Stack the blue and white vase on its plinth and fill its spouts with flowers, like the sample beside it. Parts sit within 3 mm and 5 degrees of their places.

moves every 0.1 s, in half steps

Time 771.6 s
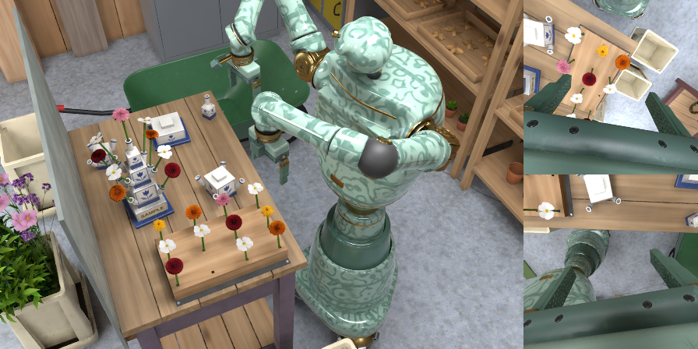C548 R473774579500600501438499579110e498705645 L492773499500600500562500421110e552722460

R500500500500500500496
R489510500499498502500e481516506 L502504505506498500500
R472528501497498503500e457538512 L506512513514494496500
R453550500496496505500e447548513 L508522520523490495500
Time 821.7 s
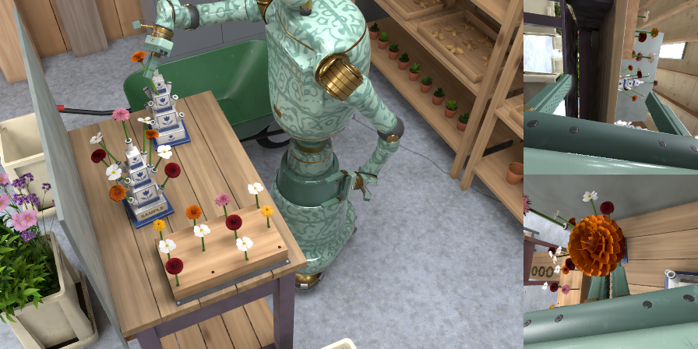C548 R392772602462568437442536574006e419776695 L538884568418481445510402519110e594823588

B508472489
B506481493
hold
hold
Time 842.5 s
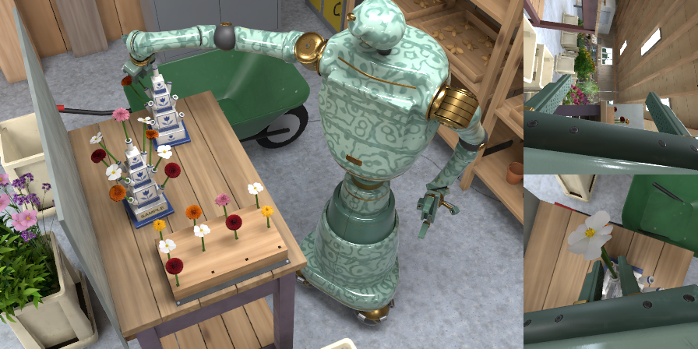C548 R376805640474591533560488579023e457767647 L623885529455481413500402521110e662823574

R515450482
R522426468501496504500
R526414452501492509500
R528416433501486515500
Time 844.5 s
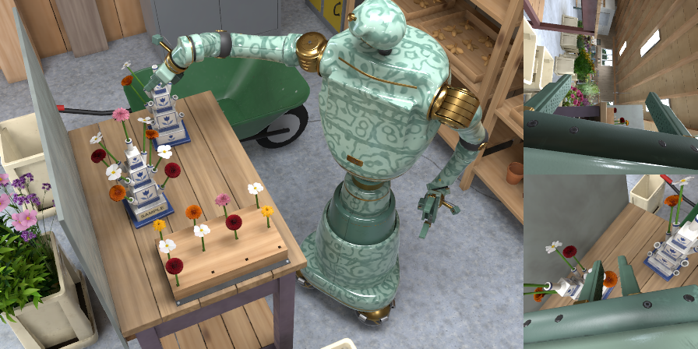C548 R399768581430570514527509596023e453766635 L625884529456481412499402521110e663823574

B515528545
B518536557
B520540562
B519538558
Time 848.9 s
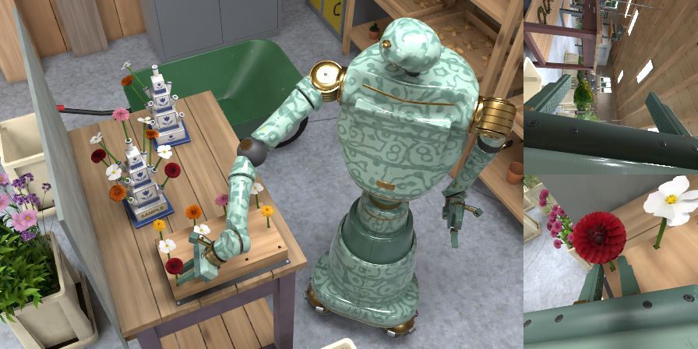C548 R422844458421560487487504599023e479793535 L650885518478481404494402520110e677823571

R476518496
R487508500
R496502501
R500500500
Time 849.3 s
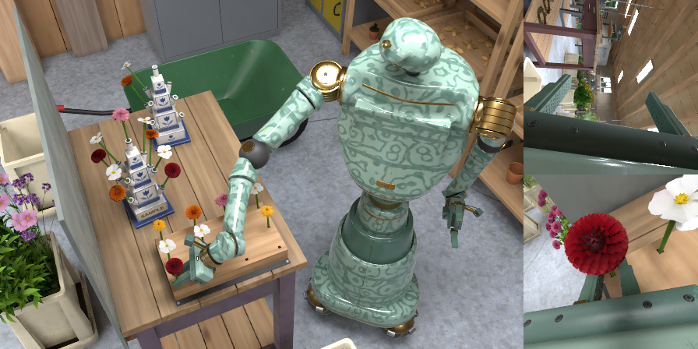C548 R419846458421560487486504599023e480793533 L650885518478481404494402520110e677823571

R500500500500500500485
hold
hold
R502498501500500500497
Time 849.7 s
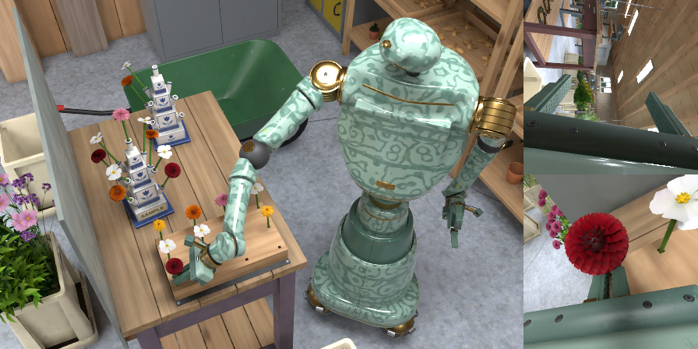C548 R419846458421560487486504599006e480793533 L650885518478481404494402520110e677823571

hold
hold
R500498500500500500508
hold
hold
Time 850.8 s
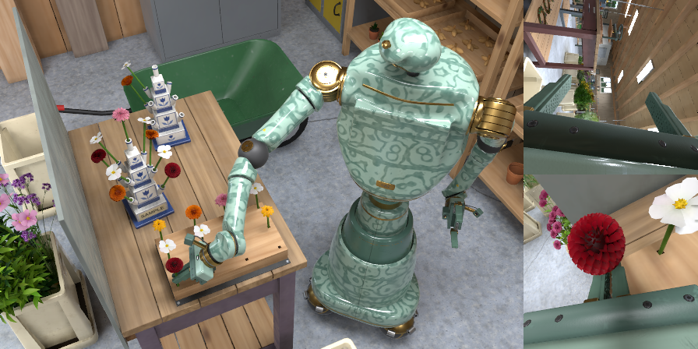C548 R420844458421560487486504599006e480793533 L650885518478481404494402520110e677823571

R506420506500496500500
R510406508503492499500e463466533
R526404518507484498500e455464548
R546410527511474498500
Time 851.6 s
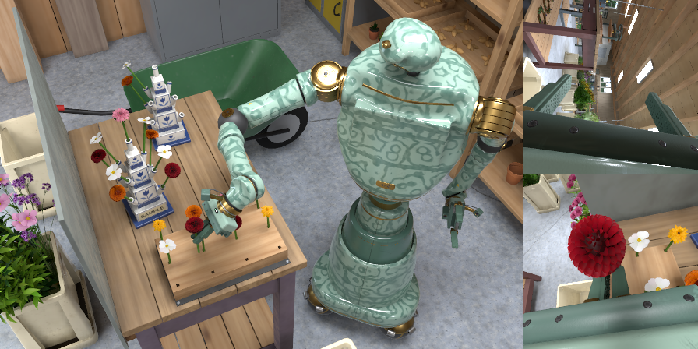C548 R440810470430565470456494590005e464782555 L650885518478481404494402520110e677823572

R585446554511472498500e480470550
R587448554511474498500e483466543
R587448554510474497500
R583454553510474497500
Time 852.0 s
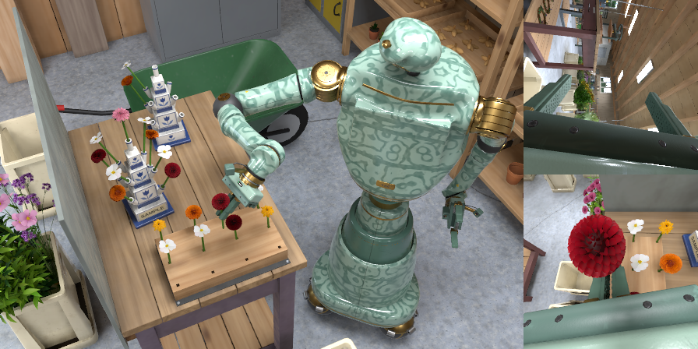C548 R458798481438568461439490579005e461776565 L650885518478481404494402520110e677823571

R571460544507480498500
R554470534507486498500
R530484517504492499500
hold
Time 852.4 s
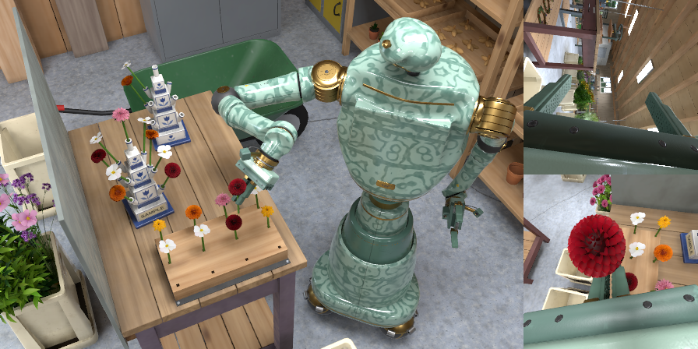C548 R467793487442569458432487572005e459772568 L650885518478481404495402520110e677823571

R500500500
hold
hold
B500498494
B501496484
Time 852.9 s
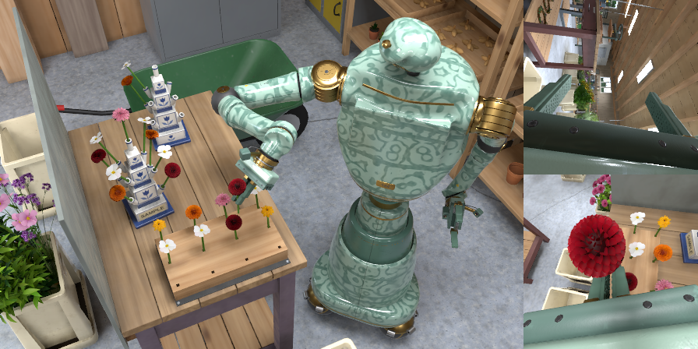C548 R467793488442570458433487573005e459772569 L650885518478481404495402520110e676823571

B501493472
B501490461
B501487451
B501485441
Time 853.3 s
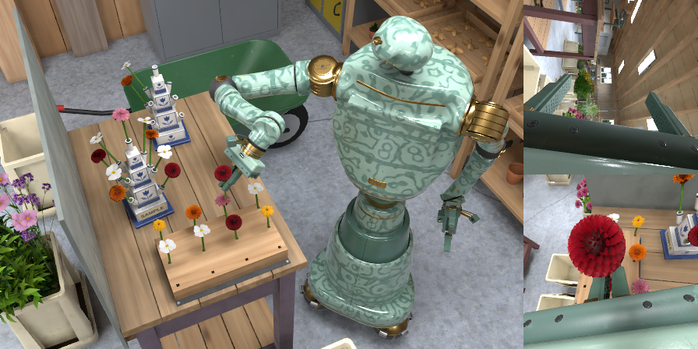C548 R455793503437570465441487580005e457772585 L641885514468481407497402521110e673823564

B502482433
B502481428
B502480423
B501480421
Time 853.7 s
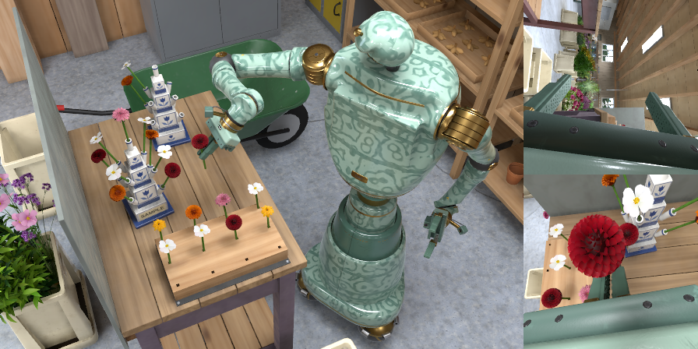C548 R438793536432570478458487590005e456772616 L621885508449481416501402521110e663823551

B501478418
B501479419
B502480423
B502481427
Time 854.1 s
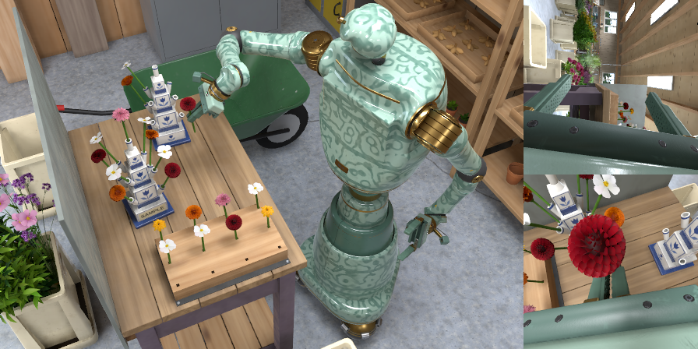C548 R427793578428570495481487597005e464772651 L599884507431481430506402520110e650823539

B502482434
B501485441
B501487449
B501490460
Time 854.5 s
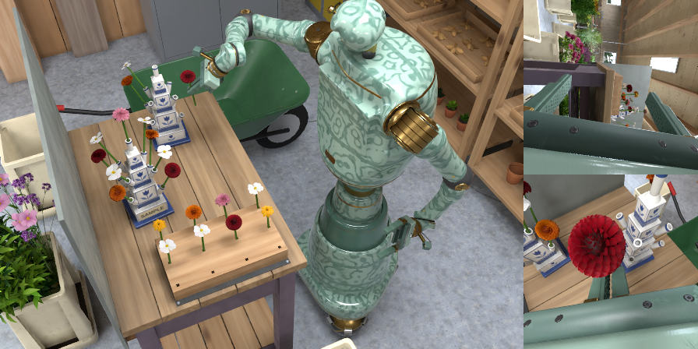C548 R426793610429570508498487599005e475772675 L582884510420481443509402519110e638823532

B501492471
R501500498 B501495483
hold
hold
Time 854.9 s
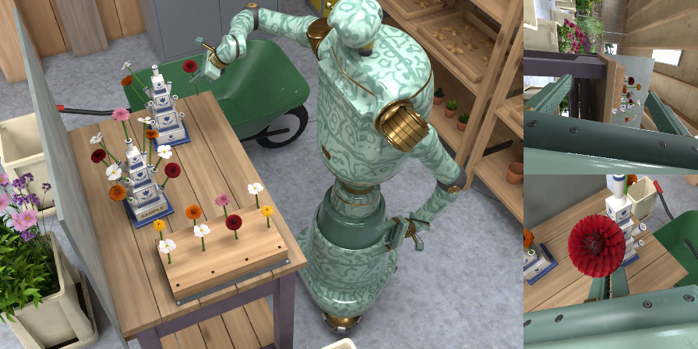C548 R426793621429570512504487599005e479772683 L577884512416481448511402518110e634823530

hold
hold
hold
R476508489503498499500
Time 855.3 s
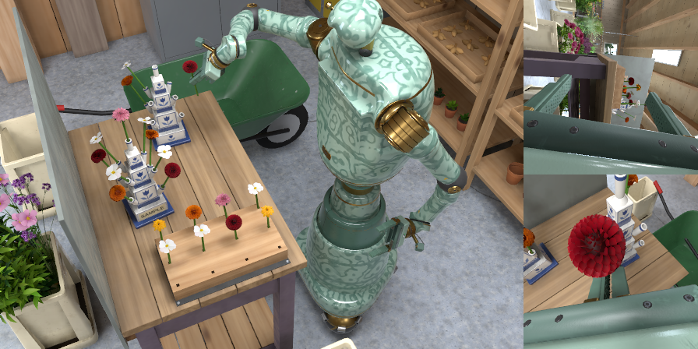C548 R426793620429570512504487599005e479772682 L577885512417481448511402518110e634823530

R450516478506498496500
R427524468510496495500
R410528462513494494500
R402530459515492495500
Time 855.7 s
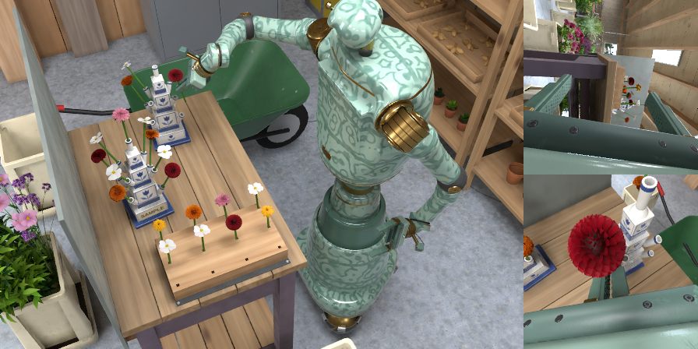C548 R412798614432572515501480598005e472776672 L577885512417481448511402518110e634823530

R405530458515492495500
R404532460517492493500
R405534462520492492500
R417536471520490492500
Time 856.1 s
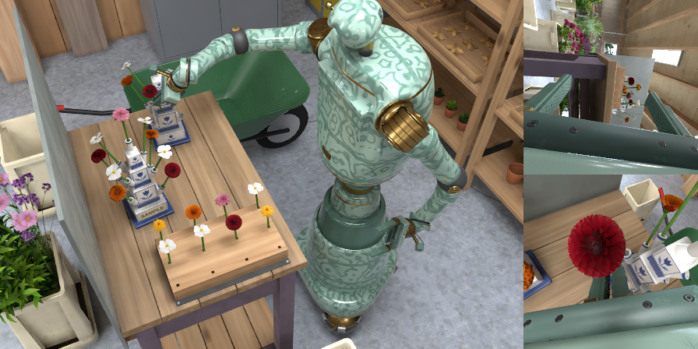C548 R392805606436574521494468595005e466779654 L577885512417481448511402518110e634823530

R435538481517490493500
R459538496512492496500
R481532506507496498500
R495518509
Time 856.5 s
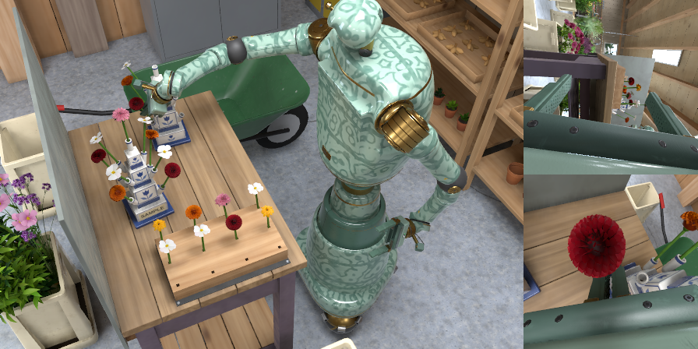C548 R382813604438575525488460591005e464780645 L577885512417481448511402518110e634823530

hold
hold
R500500500
R500502500503500499500
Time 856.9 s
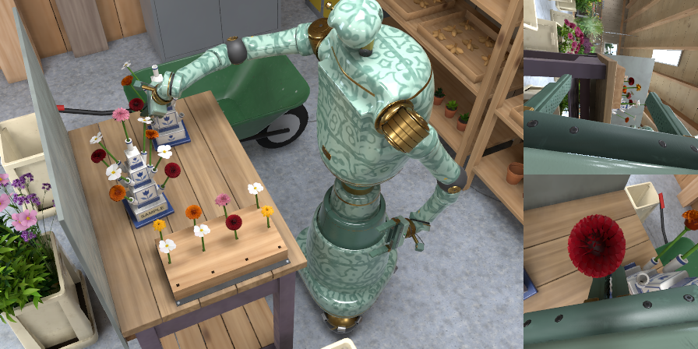C548 R382814605438574525488459591005e464780645 L577885512417481448511402518110e634823530

R497510501503502497500
R495516502502502494500
R496518505501502496500
R502518507
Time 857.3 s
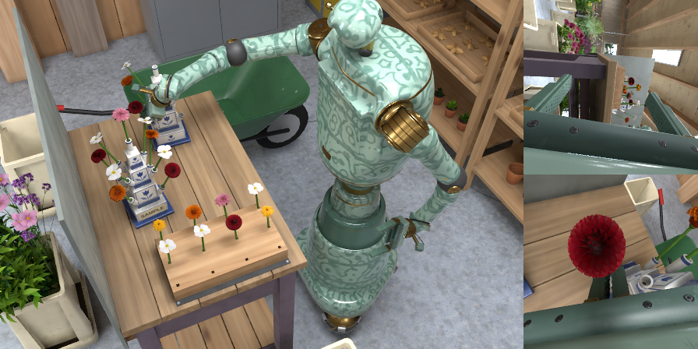C548 R381818606441576527488458590005e464781643 L577885512417481448511402518110e634823530

R506522513
R507528515
R507530515
R506526513e504504514
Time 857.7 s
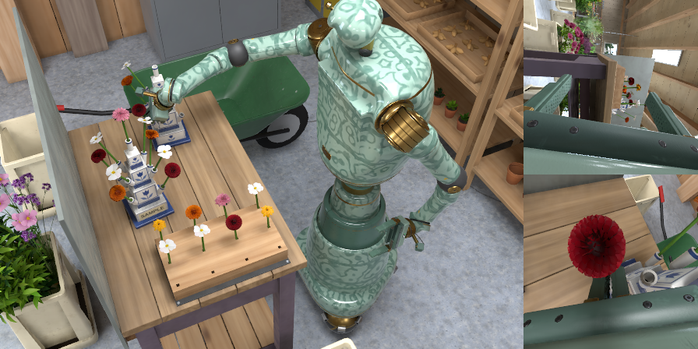C548 R383824609440576527488458590005e465784646 L577885512417481448511402518110e634823530

R504514508
R501504503
hold
hold
R500498500500500500517
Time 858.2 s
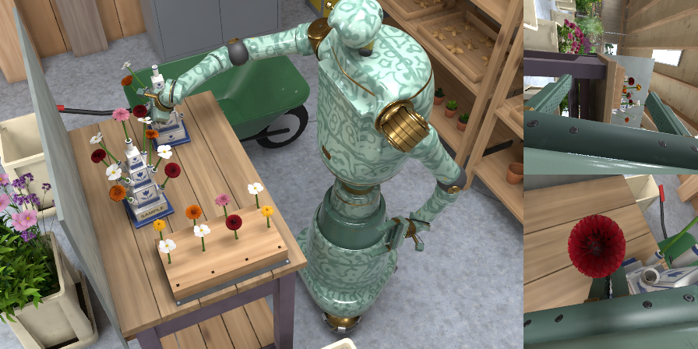C548 R383825609440576527488458590005e465783647 L577885512417481448511402518110e634823530

hold
hold
hold
R503496499
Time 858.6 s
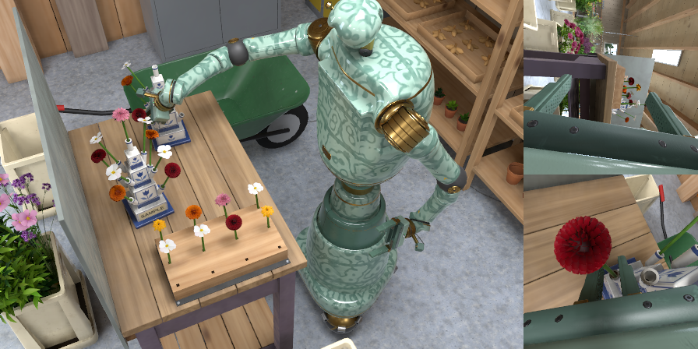C548 R383825609440576527488458590022e465783647 L577885512417481448511402518110e634823530

R515480493
R530464487
R541454481498496499500
R547454476494490498500
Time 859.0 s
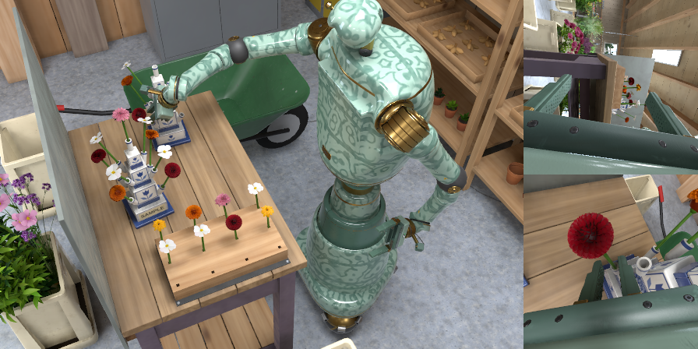C548 R387820607440576527487458590022e465782649 L577885512417481448511402518110e634823530

R558468463490480499500
R571486451485472499500
R581504440484470498500
R587512435484468497500
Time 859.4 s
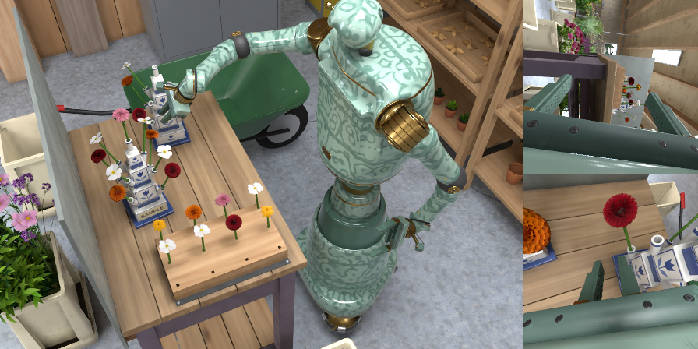C548 R402815597437578508471467590022e468783657 L577885512417481448511402518110e634823530

R591518430484468497500
R592522431484468497500e510516519
R592524433484470497500
R592524433484470497500
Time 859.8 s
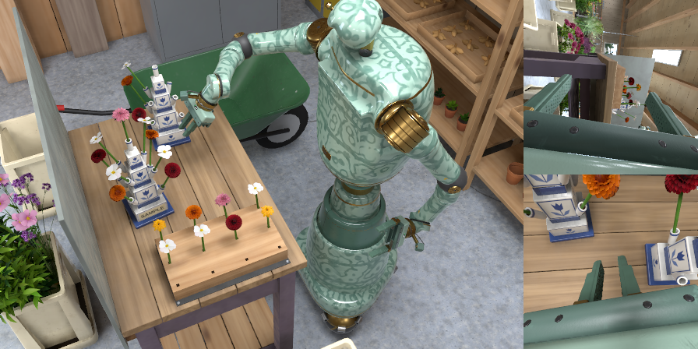C548 R421819583440578485450478584022e470787660 L577885512417481448511402518110e634823530

R591524435485472495500
R593524435485472495500
R595522436485472495500
R597522437484474497500
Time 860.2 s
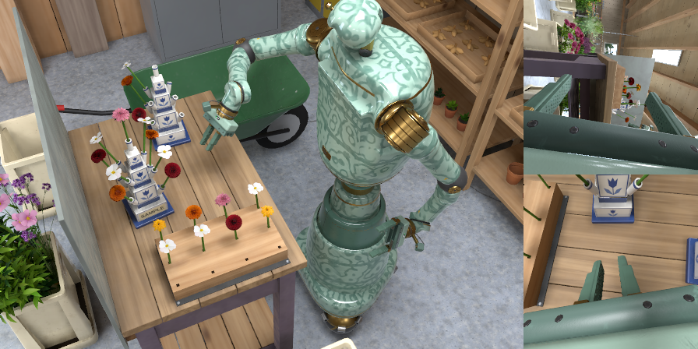C548 R440824569447577465434488574022e472793659 L577885512417481448511402518110e634823530

R596520439486474497500
R594520440486474497500
R594520440486474497500
R595520441484474497500
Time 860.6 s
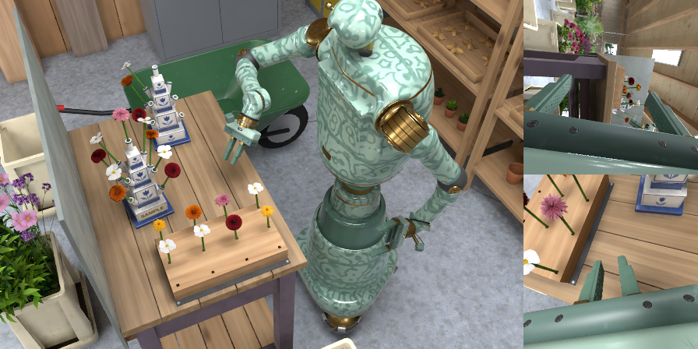C548 R460828556456574448421496561022e475801655 L577885512417481448511402518110e634823530

R595520441484474497500e516536474
R591522441484474497500e516534472
R577522445484474498500e519530477
R558522451485476499500
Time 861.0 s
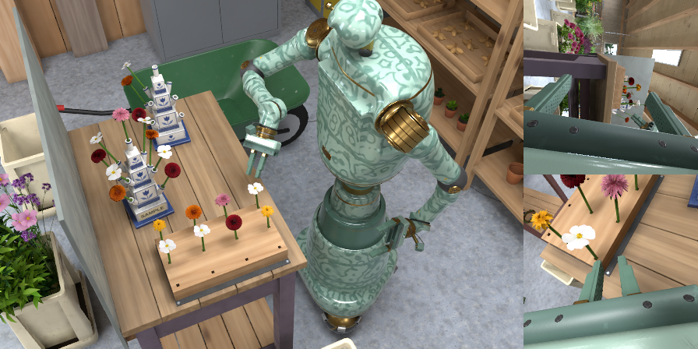C548 R477832545468569435412503547022e478809649 L577885512417481448511402518110e634823530

R530520462490484499500
R507520473494492498500
R497512484
hold
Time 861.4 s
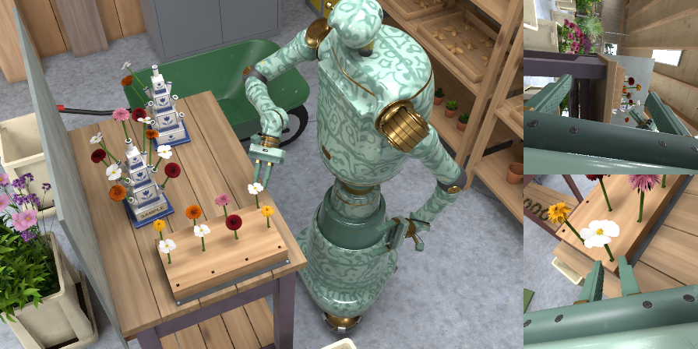C548 R483837537475565428408507538022e480811646 L577885512417481448511402518110e634823530

hold
hold
hold
R498512487499500502500
R495526473
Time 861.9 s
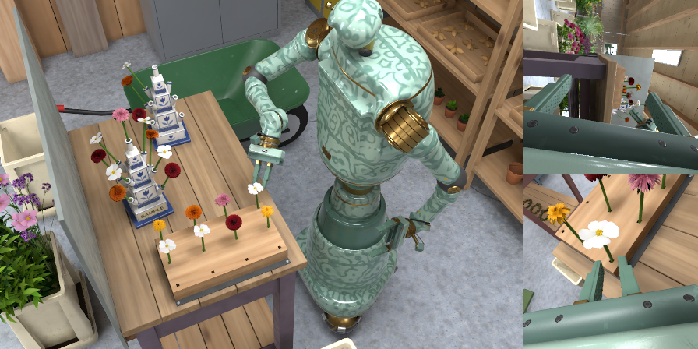C548 R482838536475564428408506538022e480812646 L577885512417481448511402518110e634823530

R493536461499498502500
R491538461
R492532468
R494520476
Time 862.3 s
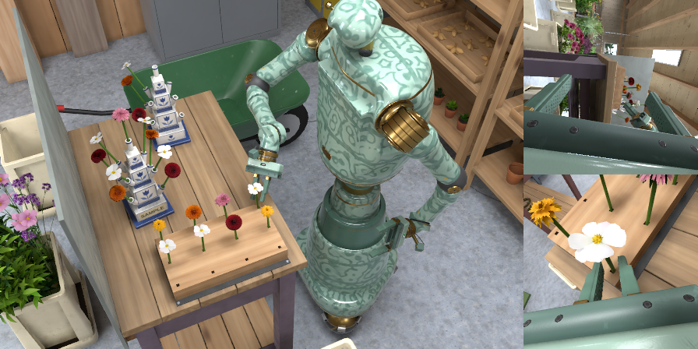C548 R480845528475564427407506537022e482815639 L577885512417481448511402518110e634823530

R496510488
hold
hold
R499498502500502500487
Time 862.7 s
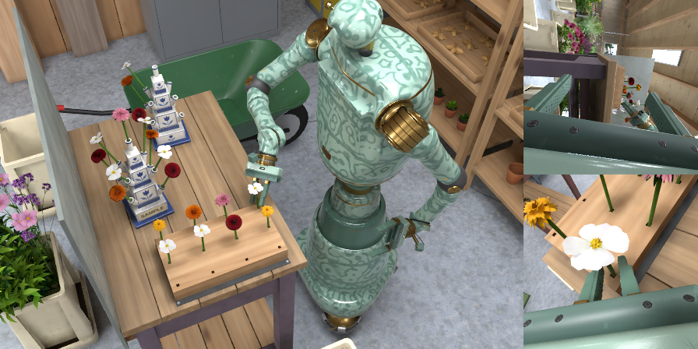C548 R480847527475564427407506537022e482815638 L577885512417481448511402518110e634823530

hold
hold
hold
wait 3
R500500500500498500503
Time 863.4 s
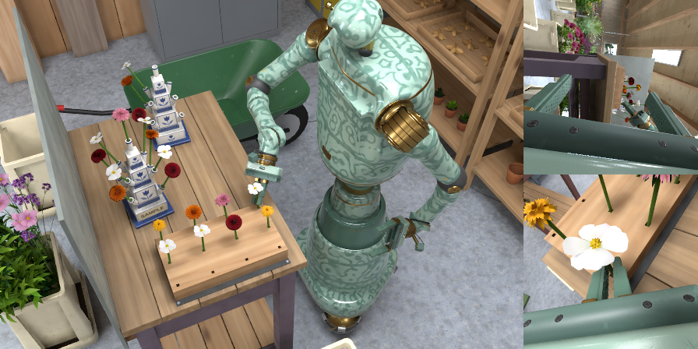C548 R480846527474564427408506538009e482815638 L577885512417481448511402518110e634823530

R500500500500498500503
R500500500500500500495
hold
hold
hold
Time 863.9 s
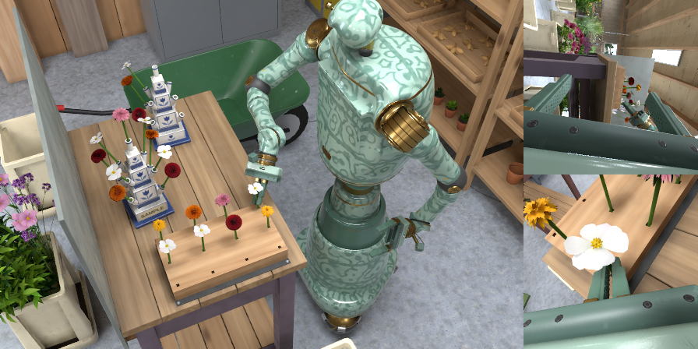C548 R480846527475564427407506537006e482815638 L577885512417481448511402518110e634823530

hold
R499476502
R497452503
R494430504502502501500
